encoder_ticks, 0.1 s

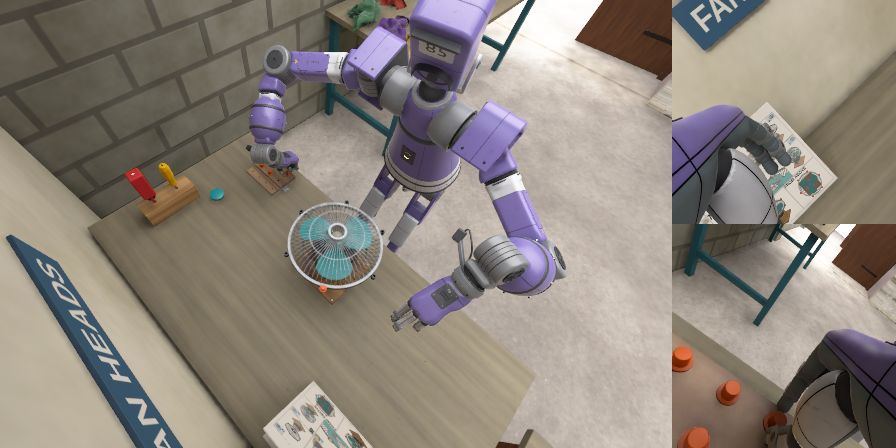R joints 80 69 -102 101 92 -88 -150, 256 -368 31, 0 0 -100, -100 -4 0, 6, tips 15 33 125, 15 64 126, 7 44 74, -10 40 66. L joints 56 62 -8 115 69 -88 14, 478 320 359, 10 -3 -99, -96 25 -10, 64, tips 15 -7 124, 24 -86 125, 7 -87 125, -10 -40 66. Torso joints 491. Base. Camera 760 291 1040, -41 -30 -86, -70 71 8
2963,2835,892,3199,3090,1051,339,6,15,33,125,15,64,126,7,44,74,-10,40,66,2688,2755,1961,3353,2835,1051,2213,64,15,-7,124,24,-86,125,7,-87,125,-10,-40,66,491,0,0,2048

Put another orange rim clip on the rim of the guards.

2963,2834,892,3198,3089,1051,338,0,15,39,123,16,53,124,7,44,72,-10,41,64,2690,2755,1960,3353,2835,1051,2213,65,15,-7,124,24,-85,125,7,-87,125,-10,-40,66,491,0,0,2048
